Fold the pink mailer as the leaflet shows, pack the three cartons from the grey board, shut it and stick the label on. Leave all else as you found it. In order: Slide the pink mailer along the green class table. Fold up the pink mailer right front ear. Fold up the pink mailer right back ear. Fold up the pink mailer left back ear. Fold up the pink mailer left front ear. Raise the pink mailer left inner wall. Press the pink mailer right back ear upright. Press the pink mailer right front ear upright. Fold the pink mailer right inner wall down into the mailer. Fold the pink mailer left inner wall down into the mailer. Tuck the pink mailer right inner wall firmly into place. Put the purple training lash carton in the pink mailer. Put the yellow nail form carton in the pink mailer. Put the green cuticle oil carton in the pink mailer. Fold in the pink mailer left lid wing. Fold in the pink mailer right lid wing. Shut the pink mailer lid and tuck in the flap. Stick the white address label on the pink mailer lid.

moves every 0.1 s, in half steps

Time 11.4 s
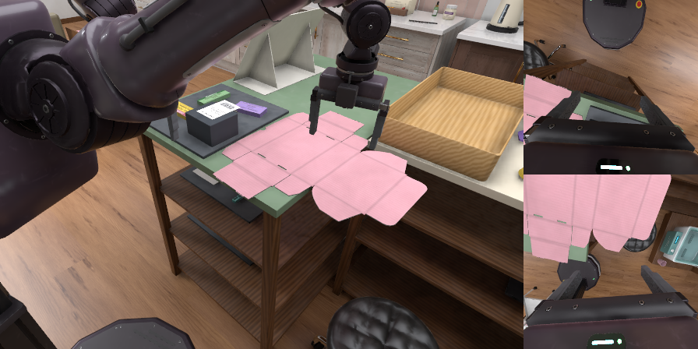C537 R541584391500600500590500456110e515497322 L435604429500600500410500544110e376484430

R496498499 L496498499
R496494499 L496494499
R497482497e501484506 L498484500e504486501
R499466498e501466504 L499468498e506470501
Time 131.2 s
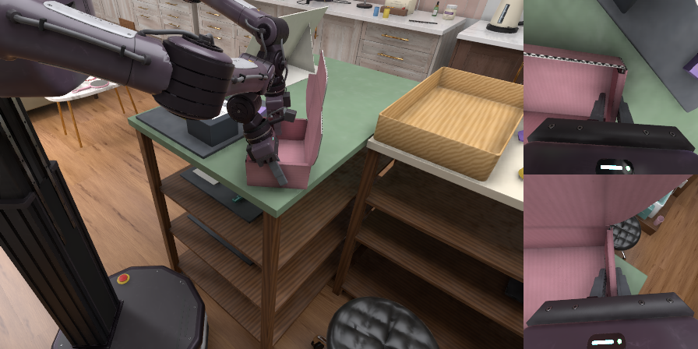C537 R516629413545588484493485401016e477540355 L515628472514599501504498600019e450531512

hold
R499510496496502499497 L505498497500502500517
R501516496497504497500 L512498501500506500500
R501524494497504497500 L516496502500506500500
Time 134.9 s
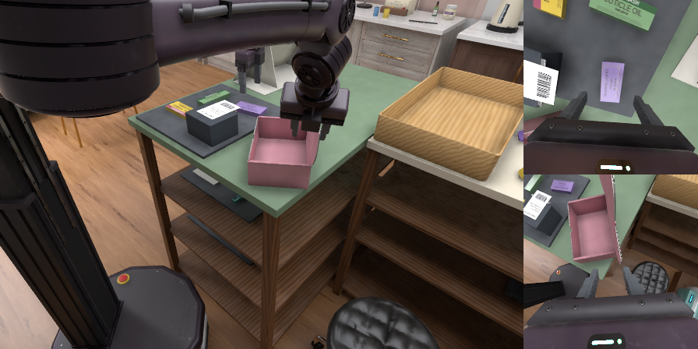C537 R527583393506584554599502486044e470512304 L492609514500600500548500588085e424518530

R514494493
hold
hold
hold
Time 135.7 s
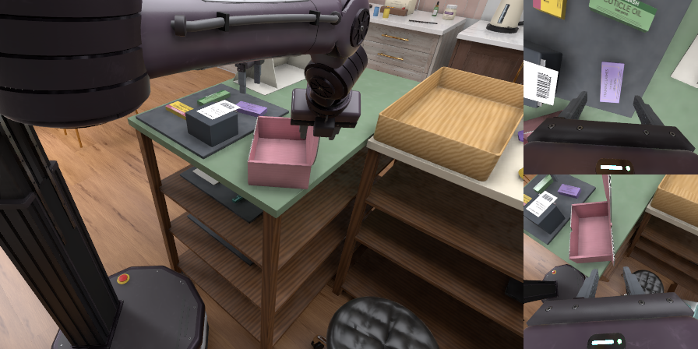C537 R529583392506582557600499491044e469513302 L492610514500600500548500588085e423518530

hold
hold
L498538500
L496576501
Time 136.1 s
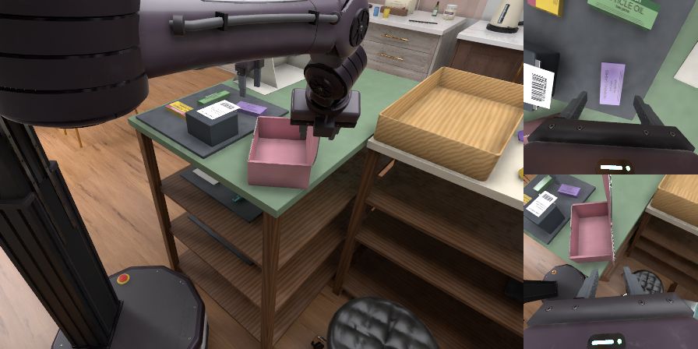C537 R529583392506582557600499491044e469513302 L492615514500600500548500588085e424519529

L496578501
L498560500
L499548498500500498500e521510491
L496540499e516510492
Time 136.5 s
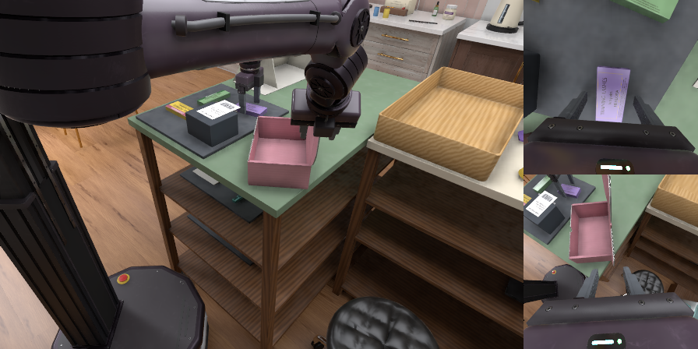C537 R529583393506582557600499491044e469513302 L492629515500600500548500588085e428523528

L499520498
hold
L499498498
L496498499500500500464
hold
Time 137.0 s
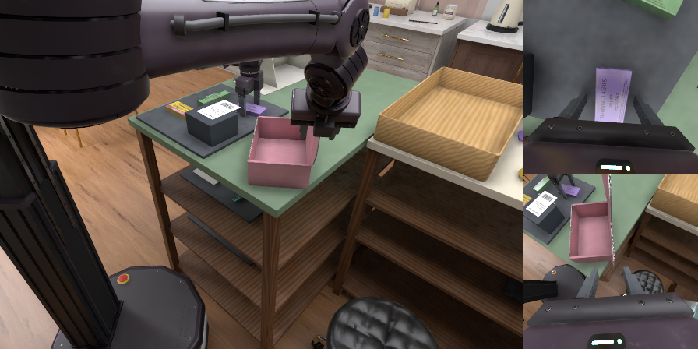C537 R529583392506582557600499491044e469513302 L492631515500600500548500588085e428524527

hold
L499498498
hold
hold
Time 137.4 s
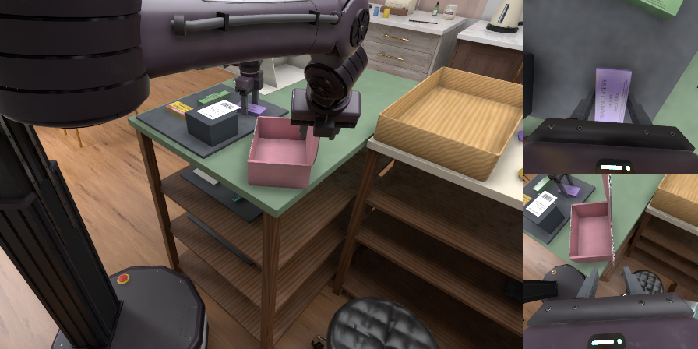C537 R529583392506582557600499491044e469513302 L492631515500600500548500588055e428524527

hold
hold
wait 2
L499450498
L499404496
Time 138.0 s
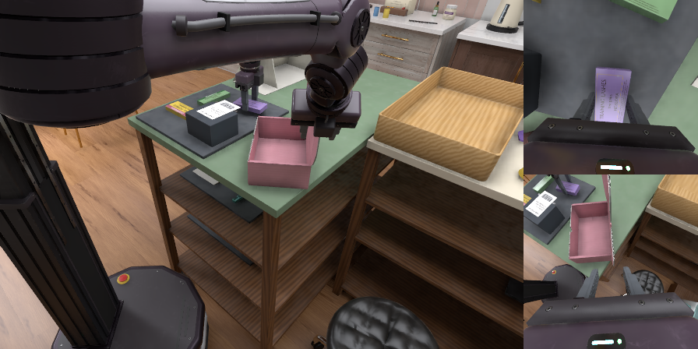C537 R529583393506582557600499491044e469513302 L492624515500600500548500588054e427523528

L500388492
L502398476500506500500
L518432434500530500500
L532468393500552500500e570492474
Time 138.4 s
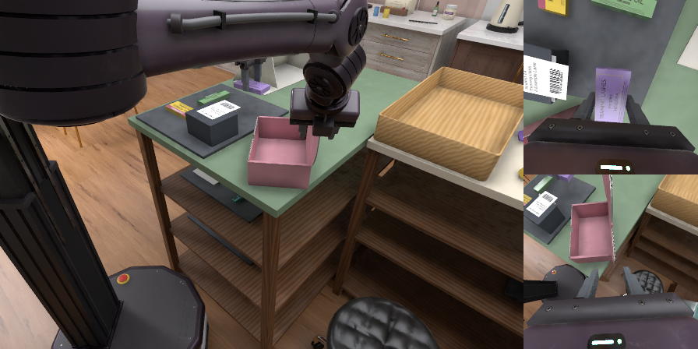C537 R529582393506582557600499491044e469513302 L495606505501600499561500579054e426518529

L541490374502560500500e588488462
L542498372502560500500e594480451
Re503494505 L536500371500560500500e595484441
L535498375498558500500e590478434
